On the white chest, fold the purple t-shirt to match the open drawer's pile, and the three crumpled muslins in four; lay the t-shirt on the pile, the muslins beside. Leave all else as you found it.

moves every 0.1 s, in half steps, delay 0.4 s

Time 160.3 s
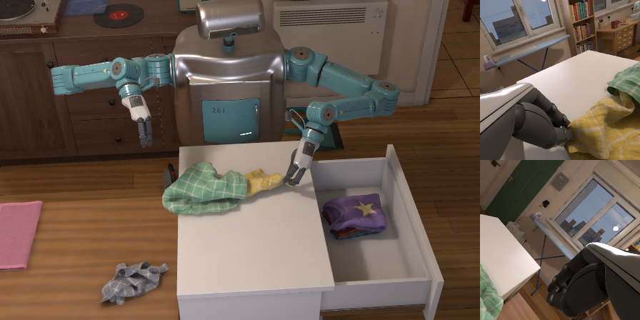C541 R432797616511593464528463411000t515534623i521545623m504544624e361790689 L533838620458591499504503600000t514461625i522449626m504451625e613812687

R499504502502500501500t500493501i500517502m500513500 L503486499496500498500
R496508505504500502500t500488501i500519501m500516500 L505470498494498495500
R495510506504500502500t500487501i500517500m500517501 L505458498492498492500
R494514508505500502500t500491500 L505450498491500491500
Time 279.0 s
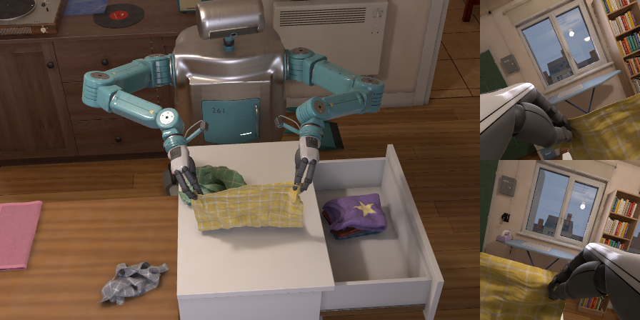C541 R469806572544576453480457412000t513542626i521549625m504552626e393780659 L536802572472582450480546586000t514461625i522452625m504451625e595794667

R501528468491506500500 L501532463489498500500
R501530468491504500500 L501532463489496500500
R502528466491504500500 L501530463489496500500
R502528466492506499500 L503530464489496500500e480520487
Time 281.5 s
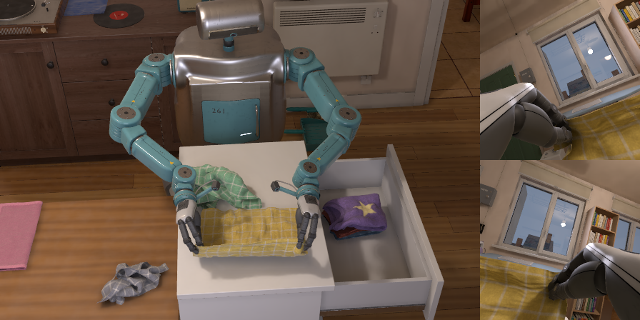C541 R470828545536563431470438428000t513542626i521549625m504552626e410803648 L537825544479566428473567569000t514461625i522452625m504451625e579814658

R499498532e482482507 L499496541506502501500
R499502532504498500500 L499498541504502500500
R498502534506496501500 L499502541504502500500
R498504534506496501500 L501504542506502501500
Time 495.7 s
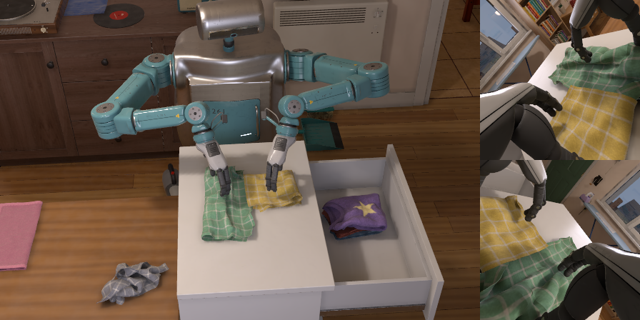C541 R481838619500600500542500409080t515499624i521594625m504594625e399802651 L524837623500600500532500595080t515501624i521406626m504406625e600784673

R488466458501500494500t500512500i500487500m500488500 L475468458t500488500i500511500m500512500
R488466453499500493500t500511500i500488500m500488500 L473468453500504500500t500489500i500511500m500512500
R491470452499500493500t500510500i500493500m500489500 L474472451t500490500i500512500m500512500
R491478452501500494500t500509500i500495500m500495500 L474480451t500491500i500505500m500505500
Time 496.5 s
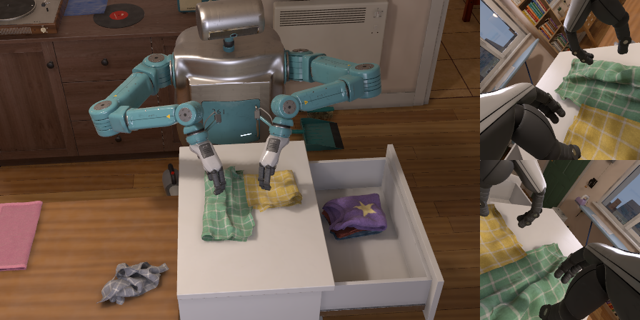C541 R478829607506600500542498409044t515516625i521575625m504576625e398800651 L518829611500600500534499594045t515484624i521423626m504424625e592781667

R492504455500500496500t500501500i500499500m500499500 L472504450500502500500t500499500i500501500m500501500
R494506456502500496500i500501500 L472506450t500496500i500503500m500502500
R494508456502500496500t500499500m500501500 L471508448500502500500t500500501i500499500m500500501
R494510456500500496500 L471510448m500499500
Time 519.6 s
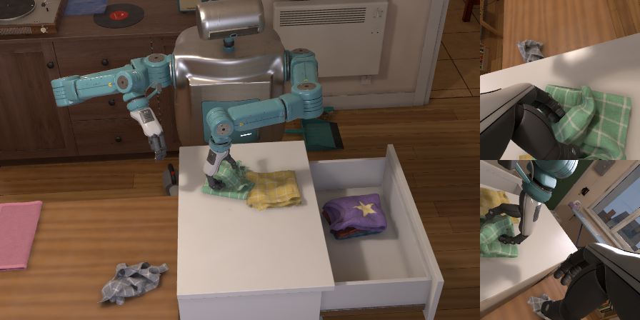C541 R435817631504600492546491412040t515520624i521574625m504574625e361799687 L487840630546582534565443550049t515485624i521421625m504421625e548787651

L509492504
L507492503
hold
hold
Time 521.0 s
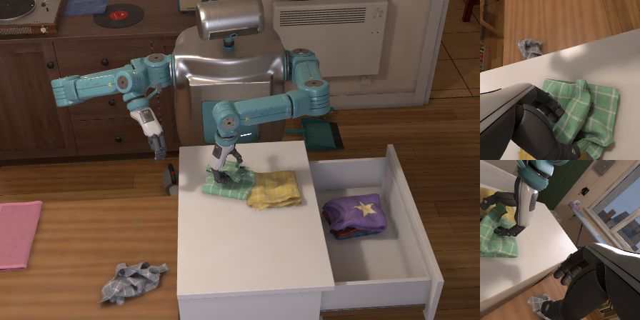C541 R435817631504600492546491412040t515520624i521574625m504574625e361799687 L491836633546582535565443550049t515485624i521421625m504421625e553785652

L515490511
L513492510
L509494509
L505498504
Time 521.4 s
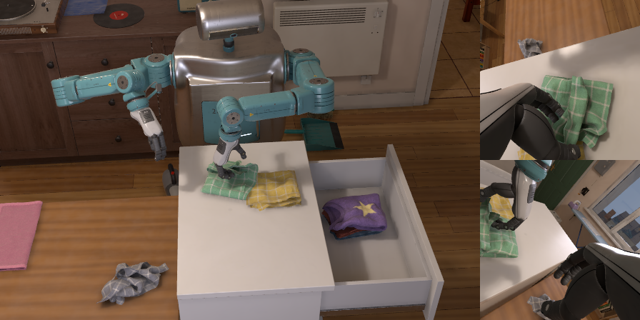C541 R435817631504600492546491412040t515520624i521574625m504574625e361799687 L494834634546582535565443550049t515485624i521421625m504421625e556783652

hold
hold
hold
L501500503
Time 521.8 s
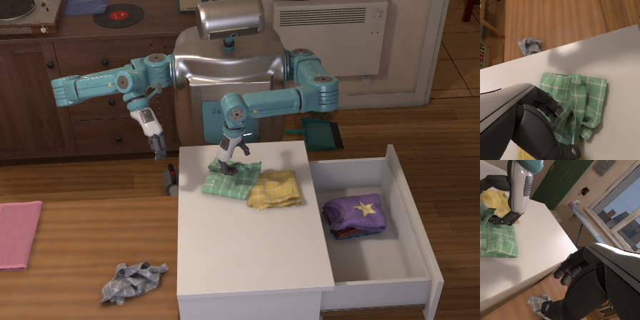C541 R435817631504600492546491412040t515520624i521574625m504574625e361799687 L497832636546582535565443550049t515485624i521421625m504421625e559782653

L501498507500496500500
L503498512499492502500
L505498522497486503500
L507498529496482505500e526484510
L506498531496480505500e528486510
L506498531496480505500e525490509
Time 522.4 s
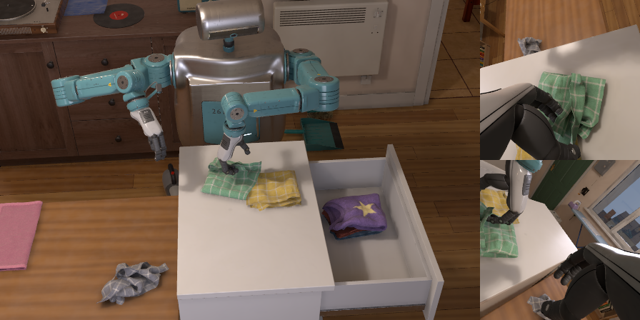C541 R435817631504600492546491412040t515520624i521574625m504574625e361799687 L497832637545582535564443551049t515485624i521421625m504421625e560782653

L503500532497480503500e518492508
L501502533498482504500e515492507
L501504533498482504500
L501504531497482501500
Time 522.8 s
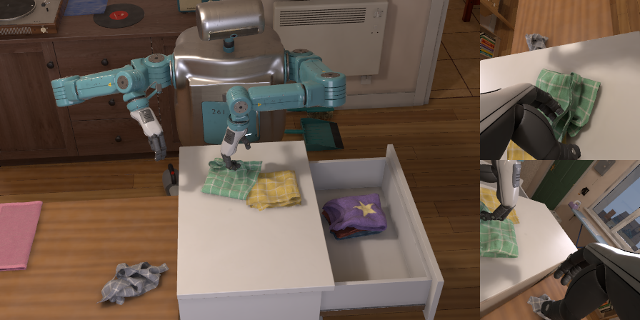C541 R435817631504600492546491412040t515520624i521574625m504574625e361799686 L498832643539584538559446560049t515485624i521421625m504421625e565780655

L502504525497486501500
L499504517499490502500
L500502509
hold
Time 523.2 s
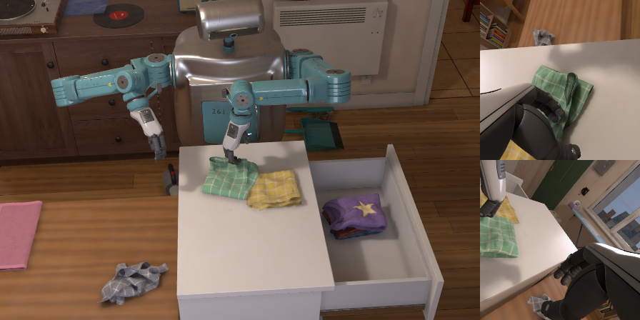C541 R435817631504600492546491412040t515520624i521574625m504574625e361799687 L498832650531586541552449568049t515485624i521421625m504421625e569778656

hold
hold
L496492498
L492482494
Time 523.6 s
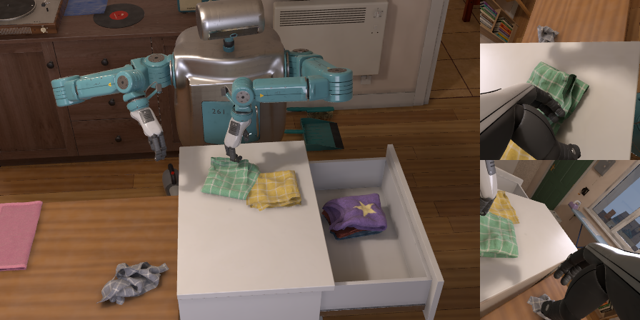C541 R435817631504600492546491412040t515520624i521574625m504574625e361799687 L498833654527587542547450573049t515485624i521421625m504421625e570777657

L488474488
L484476486500498500500
L479484484496492500500
L472494483492486503500
L467500485491484505500
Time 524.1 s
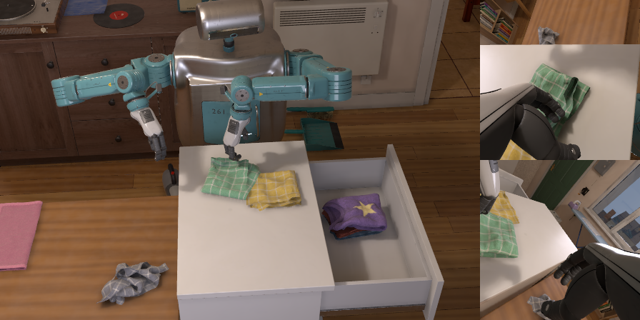C541 R435817631504600492546491412040t515520624i521574625m504574625e361799687 L497831653527587542547450573049t515485624i521421625m504421625e569777657

L463504486490482507500
L463504486489482506500
L464506488489482504500
L468510494492486503500
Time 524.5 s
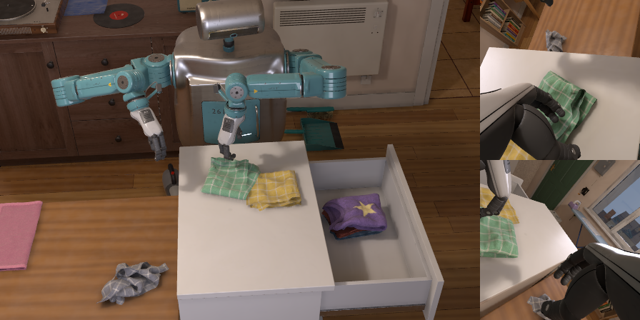C541 R435817631504600492546491412040t515520624i521574625m504574625e361799687 L492827649523588541542453577049t515485624i521421625m504421625e565775657

L472514499494490504500e474494499
L477524503
L481534509497498501500
L488532517
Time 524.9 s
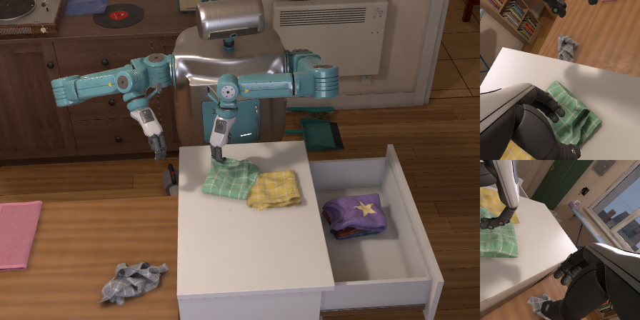C541 R435817631504600492546491412040t515520624i521574625m504574625e361799687 L484829647515592537533460585049t515485624i521421625m504421625e559774656

L497522523
L504514530
L508512536
L509514535
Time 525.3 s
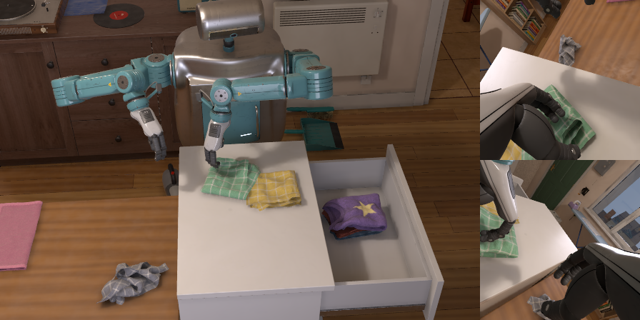C541 R435817631504600492546491412040t515520624i521574625m504574625e361799687 L479834648513593535531463587049t515485624i521421625m504421625e555774655

L508518532
L507518523
L506516516
L503510508
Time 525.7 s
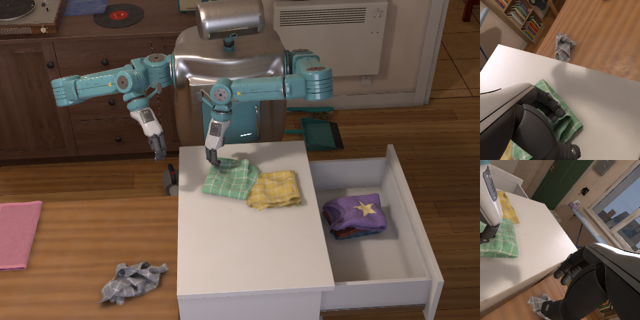C541 R435817631504600492546491412040t515520624i521574625m504574625e361799687 L480837654513593535531463588049t515485624i521421625m504421625e555775655

hold
hold
L500484500
L500466500
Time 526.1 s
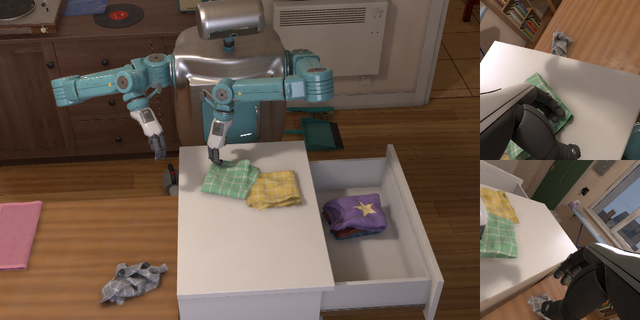C541 R435817631504600492546491412040t515520624i521574625m504574625e361799687 L481841659513593535531463588049t515485624i521421625m504421625e555775655

L500452500e503472512
L500448500500502500500e507470514
L503454499496508505500
L507466499492516508500
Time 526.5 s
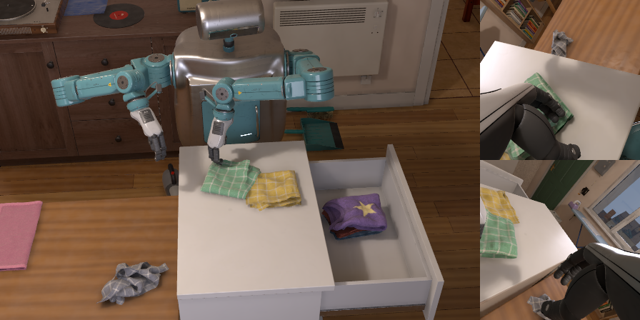C541 R435817631504600492546491412040t515520624i521574625m504574625e361799687 L481840659513593535531463587049t515485624i521421625m504421625e556775655

L514474498490518509500
L520478494488518508500
L527478493490518509500
L534480489490520509500
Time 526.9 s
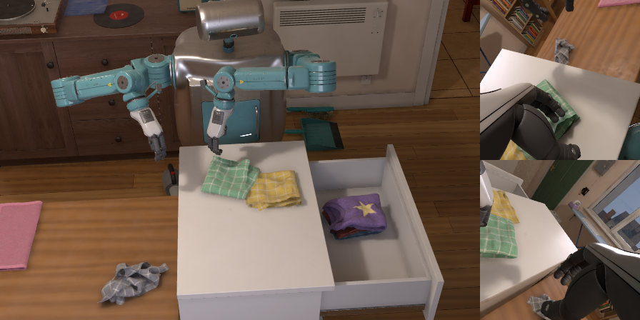C541 R435817631504600492546491412040t515520624i521574625m504574625e361799686 L481830659512593534533464587049t515485624i521421625m504421625e557770658

L541480486490520509500
L547482484490518509500
L554484482490518509500
L559486480490518507500
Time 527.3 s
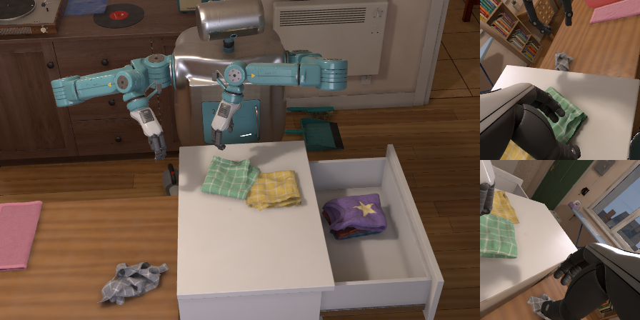C541 R435817631504600492546491412040t515520624i521574625m504574625e361799686 L486825657510597524549475584049t515485624i521421625m504421625e566770659

L564486478490518507500e579526535
L570488474490518509500e583532544
L578490473490518509500e585540551
L583492471490518509500e580542557
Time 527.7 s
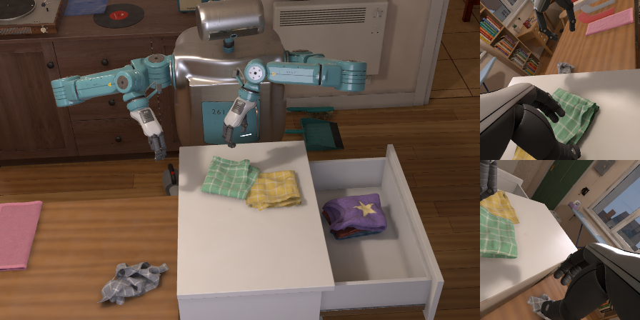C541 R435817631504600492546491412040t515520624i521574625m504574625e361799686 L497821653506599514561485578049t515485624i521421625m504421625e580773663

L588492469490518509500
L593494467488520508500
L599496465489520506500
L600496463490518507500
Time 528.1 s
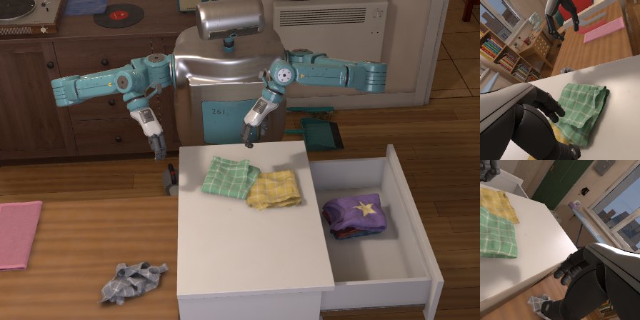C541 R435817631504600492546491412040t515520624i521574625m504574625e361799687 L509819648502600507570493571049t515485624i521421625m504421625e598780672

L584498468493514506500
L563500476494512504500
L534500487
hold
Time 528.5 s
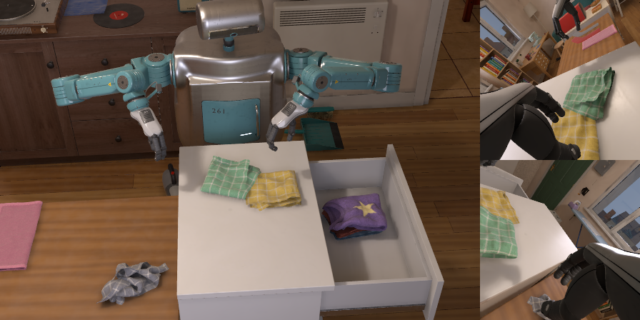C541 R435817631504600492546491412040t515520624i521574625m504574625e361798687 L531817640496600499580504559049t515485624i521421625m504421625e612790686

hold
hold
R521500503500494500500t500495500i500505500m500505500 L495502496
R544502504502488501500 L489502491501504498500
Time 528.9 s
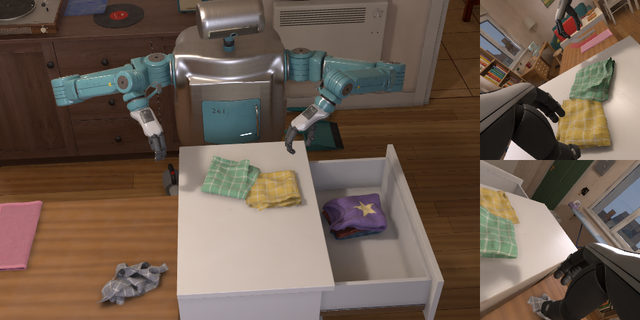C541 R435817631504600492546491412040t515520624i521574625m504574625e361798687 L543817636493600496584509553049t515485624i521421625m504421625e618795694

R567506506503480503500 L484506482501506498500
R581508505503474503500t500498500 L479510478502508496500
R584512507503470503500 L479514478502508496500
R582516508502470501500 L478518479502508496500e483496470
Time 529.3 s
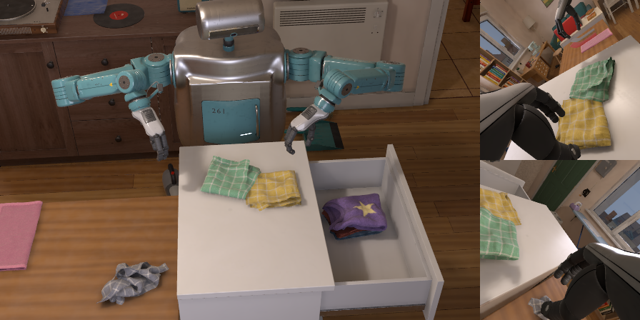C541 R438817632504600493548491413044t515518624i522577626m504577626e361798686 L542817635493600496584508553049t515485624i521421625m504421625e617795694

R576520507502470501500 L478524481502508496500e484498473
R570524505504470502500 L476526480502508496500e484502473
R566526505503470503500 L476528480502508496500e482504472
R559528505503470503500 L478530481502508496500
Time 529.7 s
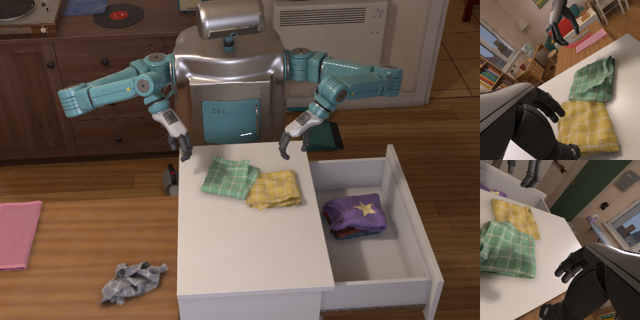C541 R452819633503600495562495422049t515515624i522579625m504579626e370798673 L538819631495600497587506549049t515485624i521421625m504421625e614795687

R550532505504470502500 L479532484502508496500
R544534504502472501500 L479536484501508498500
R539538502502478501500e525516483 L476540485501506498500
R534542502502484501500 L478544486
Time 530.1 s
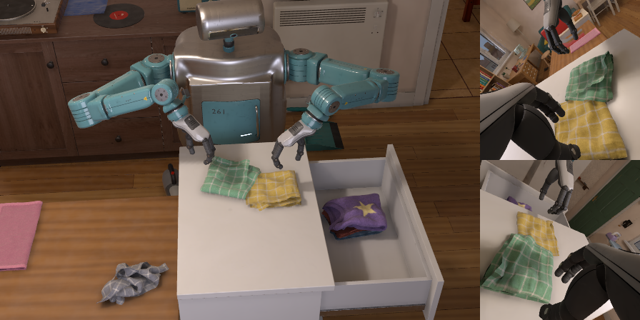C541 R469824634501600498579498439049t515515624i522579625m504579626e380800662 L533825627498600499590502543049t515485624i521421625m504421625e610795681

R528554501 L477552488
R524564500 L479558488
R517560501 L483552490
R508544501 L488540492498500499500
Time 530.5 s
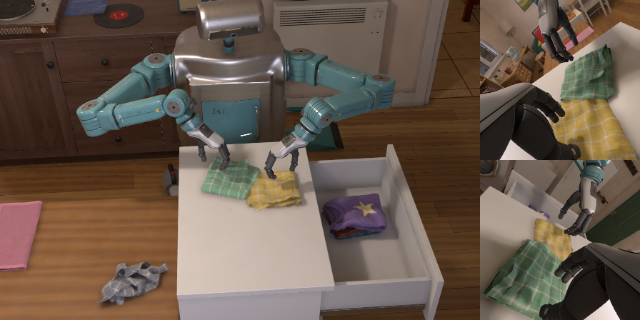C541 R477831635500600500589500453049t515515624i522579625m504579626e387804657 L529832624500600500592500539049t515485624i521421625m504421625e606797676

R504524502 L493522497
hold
R500504500
Ri499500500m501501500
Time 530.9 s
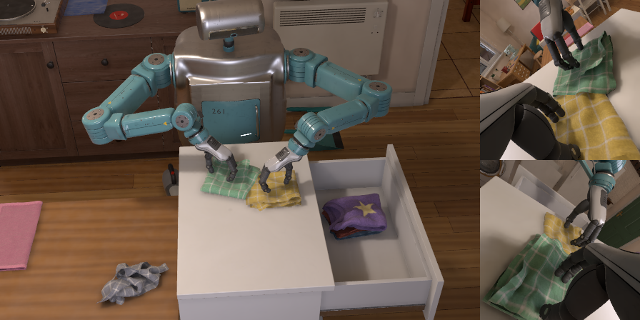C541 R482844635500600501590500457049t515515624i522579625m504579626e390810656 L524844621500600500592500539049t515485624i521421625m504421625e604802673

hold
hold
R495500496t500499500 L497500497
R489500491 L491500491
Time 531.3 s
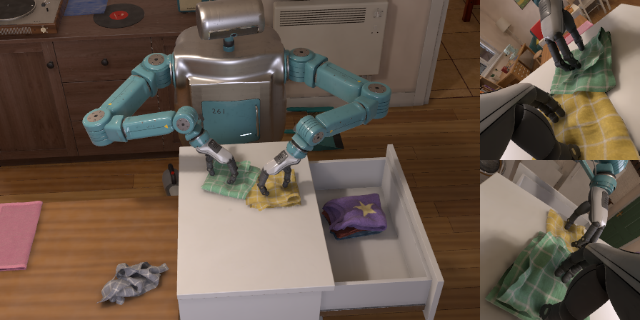C541 R482846635500600500590500457049t515515624i521579625m504579625e390812656 L524846621500600500592500538049t515485624i521421625m504421625e603803672

R482500486 L482500487
R475502482 L475500482
R470502478i501500500m499500500 L470500478e474492475
R469500477 L469500477
R469500477 L469500475
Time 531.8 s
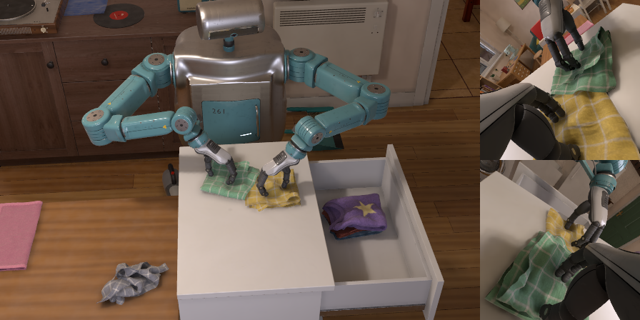C541 R481846634500600500590500457050t515515624i521579625m505580625e389812656 L522846620500600500592500539049t515485624i521421625m504421625e602803671

R469500477i500501500m500499500 L471500476
R471502476 L470500478
R471502476 L469500477
R470500478e484492512 L469502477
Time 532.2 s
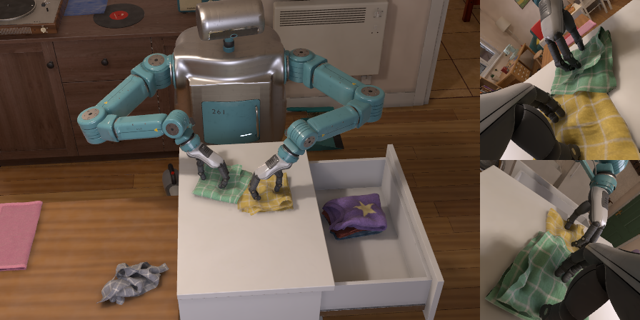C541 R475846630500600500590500456050t515515624i521579625m504580625e385812659 L516846616500600500592500538049t515485624i521421625m504421625e597802667

R469500477 L470500478
R469500477 L470500478
R470502478 L470500478
R471502476 L469500477
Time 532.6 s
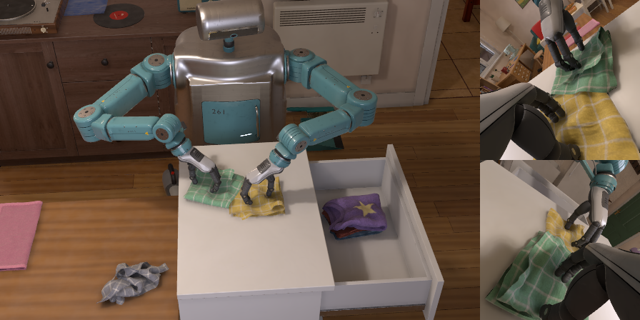C541 R469846625500600500590500457050t515514624i521579625m504579625e382812661 L510846611500600500592500538049t515485624i521421625m504421625e591802662

R470502478 L469500477
R469502477 L471500476
R469500477 L471500476
R474500480 L474500480
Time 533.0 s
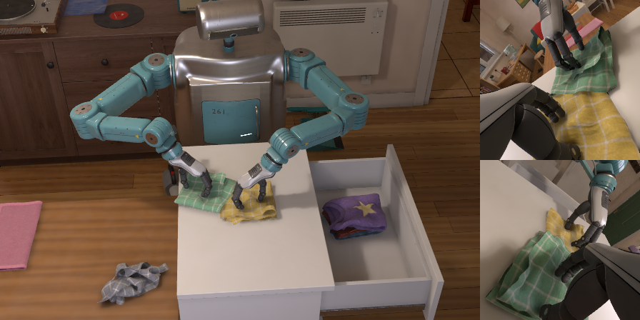C541 R463846621500600500590500456050t515514624i521580625m504579625e379811664 L504846607500600500592500538049t515485624i521421625m504421625e584802658

R481502485i499500500 L478500486
R487502490 L488500492
Rm500501500 L495500496
hold
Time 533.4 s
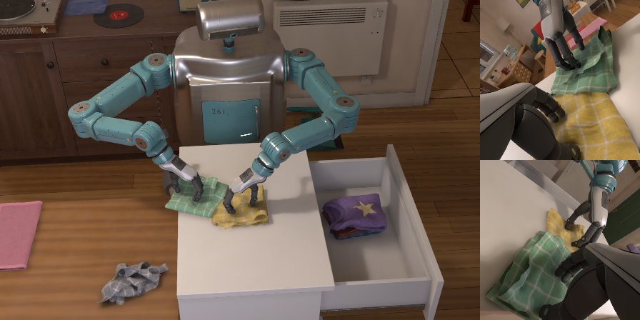C541 R456846616500600500590500456050t515514624i521580625m504579625e377812666 L497846601500600500592500538049t515485624i521421625m504421625e576802654

Ri500499500
hold
R499500502i501499500 L500500500
R494500499i501500500 L494500499
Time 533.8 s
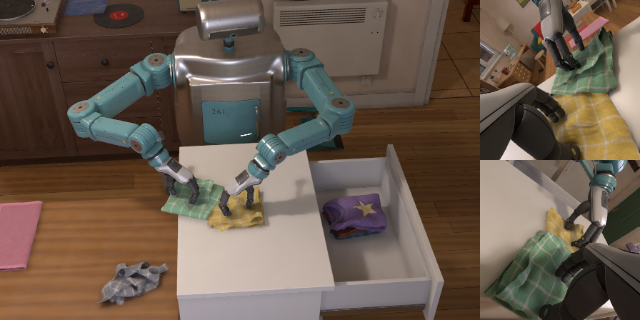C541 R454846614500600500590500457050t515514624i520580625m504580625e376812666 L495846600500600500592500538049t515485624i521421625m504421625e572802653

R489500500 L489500500
R485502500m500499500 L485500500
R487500501 L487500499e490492498
R492500499 L492500499
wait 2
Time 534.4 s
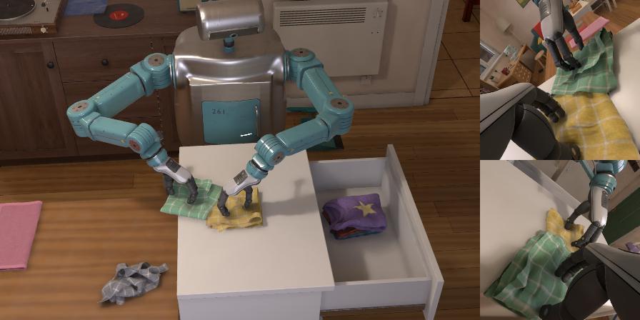C541 R452846614500600500590500456050t515514624i521579625m504580625e376812667 L494846600500600500592500538049t515485624i521421625m504421625e572803653

hold
R500498500
R497488501
R496474500
R492462503
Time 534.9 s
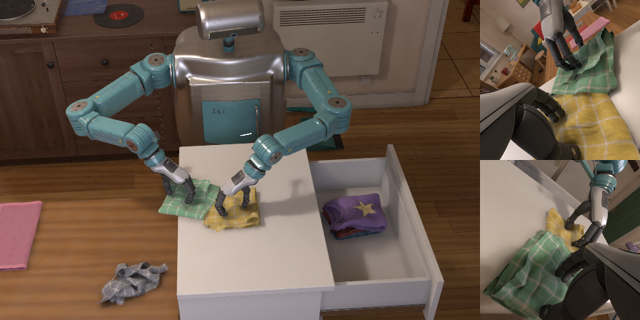C541 R451846614500600500590500457050t515514624i521579625m504579625e375812668 L492846600500600500592500538049t515485624i521421625m504421625e570801653

R489458504498498499500
R486470507492498492500
R483486510487498485500
R478498514483496479500
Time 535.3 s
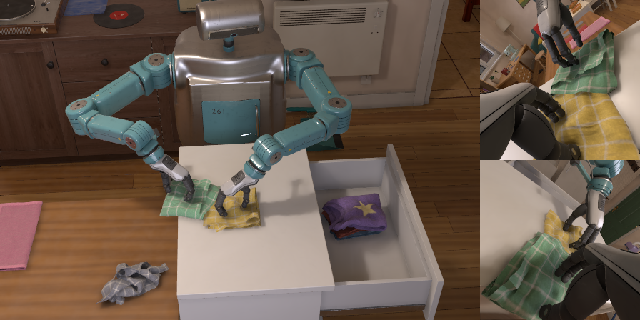C541 R450842614500600500590500456050t515514624i521579625m504579625e375811668 L492846600500600500592500538049t515485624i521421625m504421625e570801653

R477500516480496476500
R477500518479496473500
R477500518479496473500
R478502514478496475500
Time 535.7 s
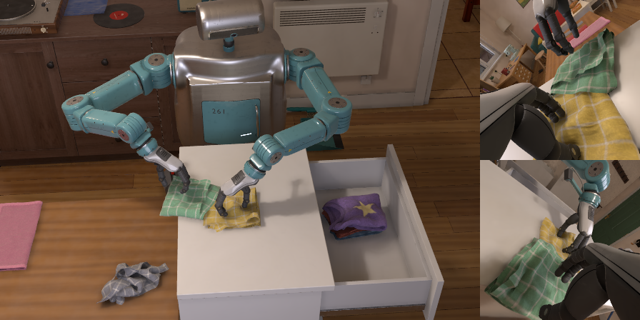C541 R447837615507600493590491458050t515514624i521579625m504579625e371809672 L492846600500600500592500538049t515485624i521421625m504421625e570802653

R482504512478496475500
R487506510481498474500
R490512509482500472500
R492518508483500470500
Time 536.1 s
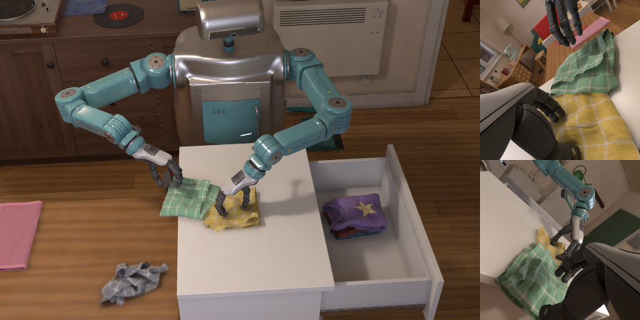C541 R443837619526594479588468464050t515514624i521579625m504579625e362812685 L492846600500600500592500538049t515485624i521421625m504421625e570802653

R491524505482500472500
R492528503482502472500
R495532502483502475500
R500538500487502479500
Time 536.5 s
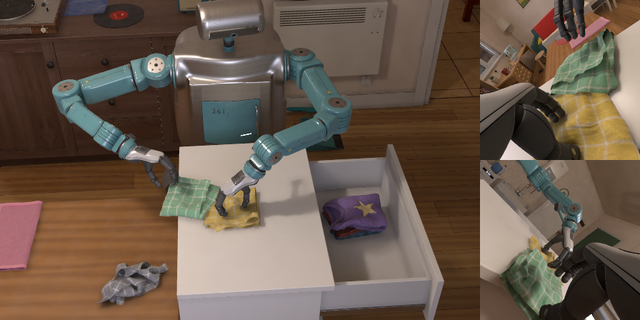C541 R441838620541585468581449470050t515514624i521579625m504579625e357812697 L492846600500600500592500538049t515485624i521421625m504421625e570802653

R508542497491502485500
R522534495494500493500e516558498
R535520489496500498500e519550487
R540504489e518534480
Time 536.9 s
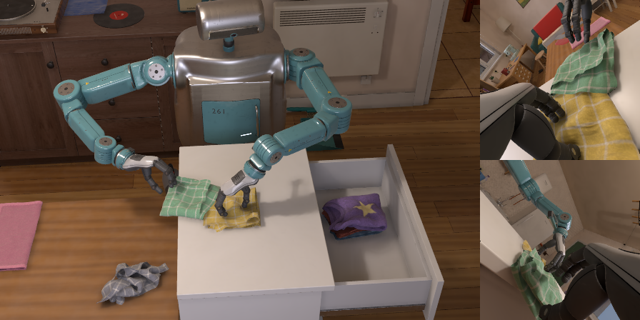C541 R440842620556571457569431477050t515514624i521579625m504579625e356817703 L492846600500600500592500538049t515485624i521421625m504421625e570802653

R537494490e514520478
R525484494e507506484
R511476496e501498492
R503482499
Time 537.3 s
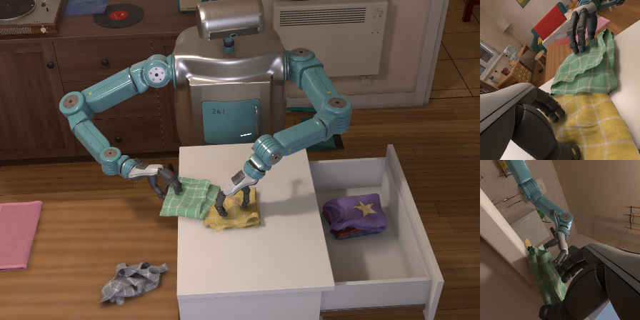C541 R445849619561565453564426480050t515514624i521579625m504579625e360828702 L492846600500600500592500538049t515485624i521421625m504421625e570802653

R500492500
hold
hold
R500496500
